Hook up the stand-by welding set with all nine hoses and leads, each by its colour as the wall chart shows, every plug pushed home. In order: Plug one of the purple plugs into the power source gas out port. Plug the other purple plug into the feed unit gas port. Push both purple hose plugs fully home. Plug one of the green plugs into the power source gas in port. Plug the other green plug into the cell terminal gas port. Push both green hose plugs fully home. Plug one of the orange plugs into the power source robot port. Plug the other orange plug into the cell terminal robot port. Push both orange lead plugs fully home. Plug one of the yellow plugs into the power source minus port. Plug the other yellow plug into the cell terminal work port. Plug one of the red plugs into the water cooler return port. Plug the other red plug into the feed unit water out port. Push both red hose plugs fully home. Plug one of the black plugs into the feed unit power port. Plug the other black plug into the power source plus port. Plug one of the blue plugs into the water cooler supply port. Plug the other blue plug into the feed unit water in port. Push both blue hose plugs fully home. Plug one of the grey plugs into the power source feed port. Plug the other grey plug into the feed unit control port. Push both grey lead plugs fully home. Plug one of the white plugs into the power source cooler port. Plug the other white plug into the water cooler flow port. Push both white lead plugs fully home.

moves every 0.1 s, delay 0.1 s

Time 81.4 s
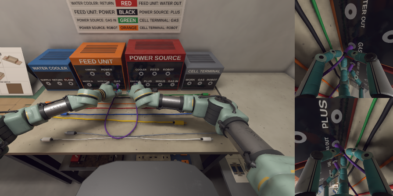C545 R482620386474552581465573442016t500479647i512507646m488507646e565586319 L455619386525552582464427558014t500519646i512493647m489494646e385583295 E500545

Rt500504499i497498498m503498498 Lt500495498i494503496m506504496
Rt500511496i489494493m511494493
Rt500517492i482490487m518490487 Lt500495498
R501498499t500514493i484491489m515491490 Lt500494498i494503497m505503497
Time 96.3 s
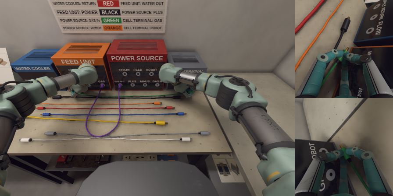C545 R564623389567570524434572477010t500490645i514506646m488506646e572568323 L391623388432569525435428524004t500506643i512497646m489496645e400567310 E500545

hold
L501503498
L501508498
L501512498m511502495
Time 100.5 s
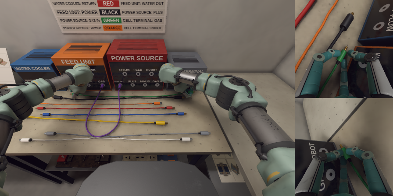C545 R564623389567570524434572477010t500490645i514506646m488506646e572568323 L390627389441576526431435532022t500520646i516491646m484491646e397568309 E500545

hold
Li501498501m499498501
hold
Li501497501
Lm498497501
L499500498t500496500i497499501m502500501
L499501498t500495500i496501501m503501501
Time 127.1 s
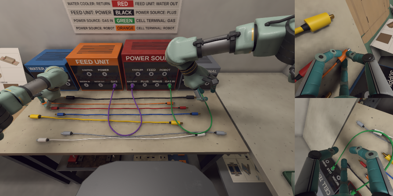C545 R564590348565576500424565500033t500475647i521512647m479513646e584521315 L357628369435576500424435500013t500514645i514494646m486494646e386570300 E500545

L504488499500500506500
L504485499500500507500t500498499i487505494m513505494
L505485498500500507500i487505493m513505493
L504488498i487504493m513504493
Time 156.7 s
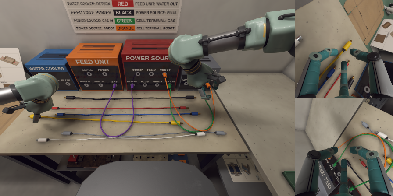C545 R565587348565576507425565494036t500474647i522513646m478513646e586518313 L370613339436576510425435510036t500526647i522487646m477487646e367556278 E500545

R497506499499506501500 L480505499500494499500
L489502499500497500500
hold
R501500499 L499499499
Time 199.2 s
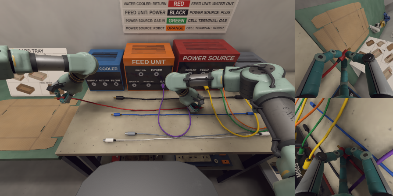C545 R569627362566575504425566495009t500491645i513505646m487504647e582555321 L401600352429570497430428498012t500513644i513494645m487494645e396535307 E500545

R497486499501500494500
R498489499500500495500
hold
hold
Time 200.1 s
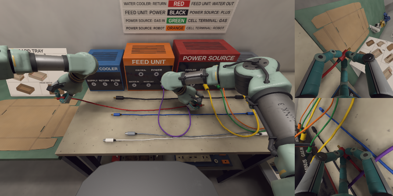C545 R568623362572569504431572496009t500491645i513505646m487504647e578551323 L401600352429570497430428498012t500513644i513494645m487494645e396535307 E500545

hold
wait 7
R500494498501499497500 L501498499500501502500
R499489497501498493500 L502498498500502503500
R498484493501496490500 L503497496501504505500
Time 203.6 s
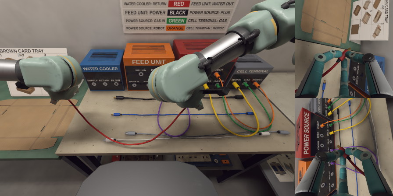C545 R542578332550568554455573449008t500491644i513505647m487504647e575509312 L417582343448570549451428550012t500513645i513494645m487494645e380534293 E500545

R460485517498474502500 L521484518500527499500
R459489519499474502500 L522486517500527499500
R458491521500474501500 L523486516500527500500
R457493524500474501500e498548520 L523487515500527500500
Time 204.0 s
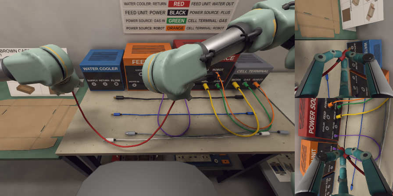C545 R529574338532570563469571437008t500491644i513505647m487504647e576516315 L424577349465571561465430562012t500513645i513494645m487494645e378542292 E500545

R456495526500475501500e496550520 L523488514500526500500
R458499527500476501500e496554519 L523491515501525500500
R460502528500478501500e494556517 L521495516501524500500i490501496
R466509529501480501500e494563515 L519502517501521500500
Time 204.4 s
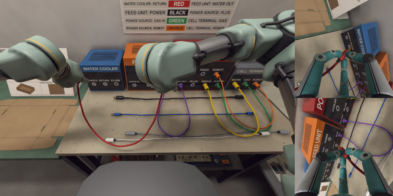C545 R516573346516571569484570431008t500491644i513505647m487504647e575526320 L430575354481571567481430569012t500513645i513494645m487494645e377546292 E500545

R471515530501483501500e494569513 L516509519500518499500
R479523531501487500500e494573510 L513518521500514499500i489501495
R485530532501491500500 L510525523500510500500
R491538532501494500500 L506534525
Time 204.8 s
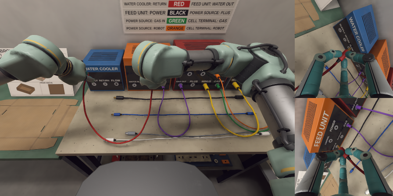C545 R506577355502571570497570429008t500491644i513505647m487504647e573545324 L435577360495571570495430571012t500513645i513493645m487494645e377554292 E500545

R496543532 L503539526501503500500
R499547532 L502544527
R501548533 L501545527
R501548533e494557489 L501546527
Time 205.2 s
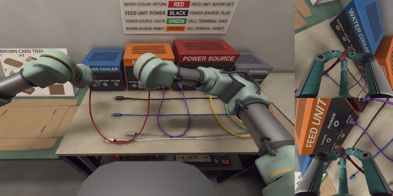C545 R503590365499571570501570429008t500491644i513505647m487504647e571566324 L437589368499571570498430571012t500513645i513493645m487494645e378563293 E500545

R500548533e493552488 L501545527
R500546530 L501543526
R501542528 L501539524
R501535524 L501533520
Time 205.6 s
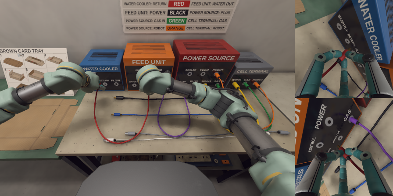C545 R503606377499571570501570429008t500491644i513505647m487504647e569583319 L437604378499571570498430571012t500513645i513493645m487494645e382574295 E500545

R501529520 L501528516
R501521514 L501521512
R501514510 L501514508
R501508505500500500500 L500507504
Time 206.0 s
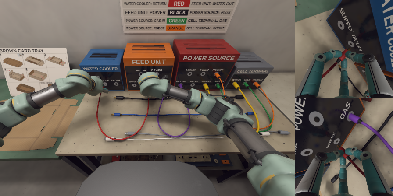C545 R503615383499571571501571429008t500491644i513505647m487504647e568586318 L437613383499571570499430571012t500513645i513493645m487494645e384577296 E500545

hold
L501499500
hold
hold
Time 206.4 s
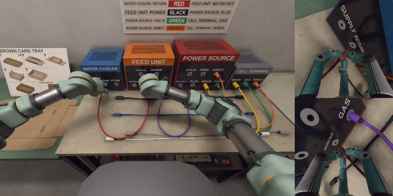C545 R503617385499571571501571429008t500491644i513505647m487504647e568587318 L436615384499571570499430571012t500513645i513493645m487494645e385578296 E500545

Rm514496493
hold
R501498500 L501499500499501500500
R501498503500499500500 L501499504498501500500
R501499507 L501499507497501500500
R501499510499498500500 L502498510497501500500i489502495
R501499511 L502498511
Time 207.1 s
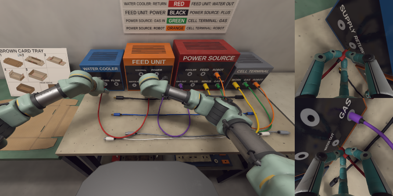C545 R503617386499571571502571429008t500491644i513505647m487505647e568587318 L436615385500572569499431572012t500513645i513493645m487494645e385578297 E500545

R502498510 L501498511
R501498508 L501498509
R501498506 L501498506
R501498504 L501498504
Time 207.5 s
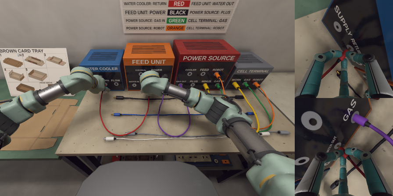C545 R503618389498572570503570429008t500491644i513505647m487505647e567586319 L437615389500573568499432573012t500513645i513493645m487494645e387577298 E500545

Rm513495493 Li490501496
Rt500503499 Lt500497498i493504496m507503496
hold
hold
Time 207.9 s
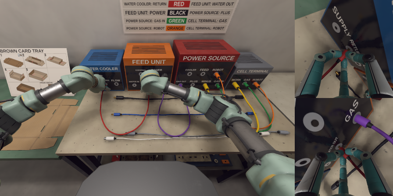C545 R503617390498572570503570429008t500491644i513505647m487505647e567585320 L437615390500574568500432574012t500513644i513493645m487493645e388578300 E500545

hold
L501498501t500499500i492503497m508503497
R501499503t500508495i481491488m520492488 L501498503t500495498i486506493m514507493
R501499505i482491489m518492489 L501498505t500494497i486507493
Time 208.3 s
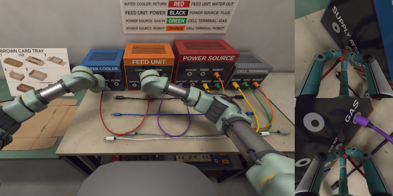C545 R503617390498571570503570429008t500491645i513505647m487505647e567585320 L437615390500574568500432574011t500511643i513493644m487494644e388578300 E500545

R501499504t500503499i494497497m506497497 L501498504t500498499i495503498m505502498
R502499501t500498501i501500500m499500500 L500499501t500502500i501500500m499499500
R502500498t500496501i502501500m498501500 L501499498t500503501i501499500m498498500
R502500496501500500500t500495501i503502500m497502500 L500499496
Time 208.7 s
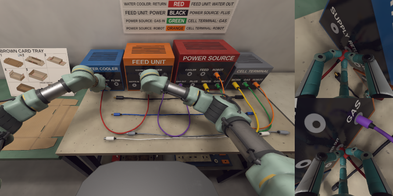C545 R502617391498571570503570429010t500492644i514506647m486505647e567585320 L437615391500574568500432574012t500510643i514493645m486493645e389577300 E500545

R502502492505501501500t500494501i503502500m497502500 L500501492505500501500
R502504488510501501500t500493501i504504500m496504500 L500503487511499501500t500501500
R501507484514502501500t500493501i502503500m498503500 L500505482516499501500
R501507483515502501500t500495501m499503500 L500506481518499500500m501500500
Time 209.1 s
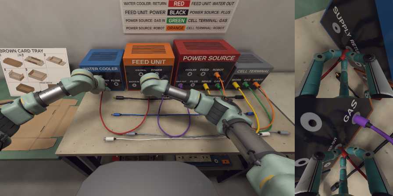C545 R503618389498567574502574433021t500484645i517509647m482508647e568587318 L436616389499570572500428570015t500513644i515493645m485493645e387579298 E500545

R500506487512501501500t500497501 L500505485514500500500
R501503492 Lm501501500
Lt500498499
Rt500504500i496498500m505498500 Lt500505502i499499502m500499502
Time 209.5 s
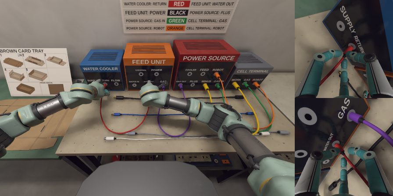C545 R503620386498558581500581442025t500480647i518510647m482510647e570593316 L436617386499559581500419559015t500515644i514493645m486493645e384584292 E500545

Rt500505500m505497500 Lm501499502
Rt500499500i495498500m505497500 L501499498i498500502m502500502
Rt500498500i495498500m505497500 Lt500503501i496502500m503502500
Ri495498500m505497500 L501498499t500502501i496503500m504502500
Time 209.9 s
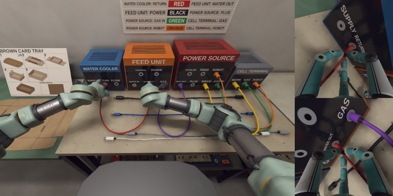C545 R503620386498558582500582442017t500480647i513508647m487507647e570593315 L436617385499558581500419558017t500519646i513493647m487493647e383585291 E500545

Ri496497500 Lt500501500i499501499m501501499
Rt500507498i494496497m507496496 Lt500494498i493504496m507504496
Rt500508497i495497496m506496495 Lt500492497i492504495m508505495
R501498499t500509497i494496496m507496495 Lt500493498m507504496
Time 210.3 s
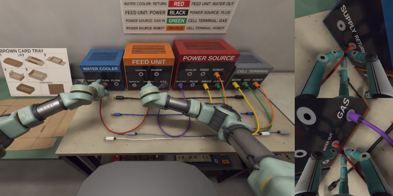C545 R503620386498558582500582442010t500481647i509505646m491505647e570593315 L436617385499558581500419558010t500519646i509495645m490494645e383585291 E500545

R501496500t500508497i493496496m508495495 L501496500t500496499i496502498m505503498
R501495502t500509497i492495496m509495495 L501494502t500495498i495503497m506504497
R501495505t500509496i491495495m510494494 L501494506t500494498i494504497m508505496
R501496509t500510496i490494494m511493494 L501495510t500493497i492505496m509505495
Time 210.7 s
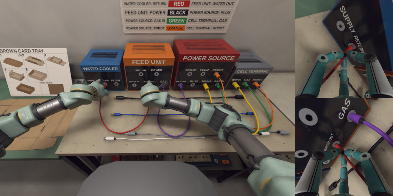C545 R503619386498558582500582442009t500483646i509506646m492506646e570593316 L436617385499558581500419558009t500517645i508495645m491494645e383584292 E500545

R501497512m512492493 L501497513t500493497i491505495m510506495
R501498514500501500500t500510495i488492493m513492492 L501498514t500493497i490506495m511507494
R502499514t500511495i487491492m514490491 L500499515t500492497i489507494m512508493
R503499514 L500499514t500492497i488508493
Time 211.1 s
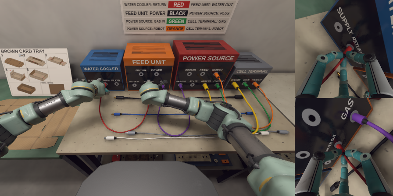C544 R502619390498558581500581442008t500486645i508507645m492507646e569592318 L436616389499559581500419559008t500514644i508494645m491493645e385584295 E500545

R503499514t500511495i485489491m516489490 L500499513t500492496i487509492m514510491
R502498511t500512494i484489489m517488488 L500497511t500491496i486510491m515511491
R503498511 Lt500491496i485511490m516512490
R503498511t500512494i482487488m519486487 L500497511t500491496i484512490m517513489
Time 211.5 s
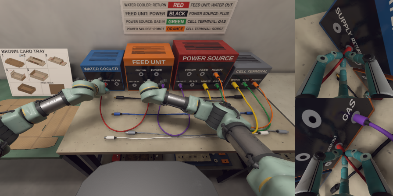C544 R502619392498558581500581442008t500488645i508508645m492508646e568591319 L436616391499559581500419559007t500512644i508492645m491491645e385584296 E500545

Rt500512493i481486487m519485486 Lt500491495i483513488m518514488
Rt500513493i480485486m520484485 Lt500490495i482514488m519515487
Ri479484485m521484484 Lt500490494i481514487m520515486
Rt500514492i479484484m522483483 Lt500489494i480515486m521516485
Li479516485
Lt500488493i478516484m522517483
R503499509 L500498510
R503499505 L500498505
R503499500i478484484 L500498500t500489494i479516485m522516484
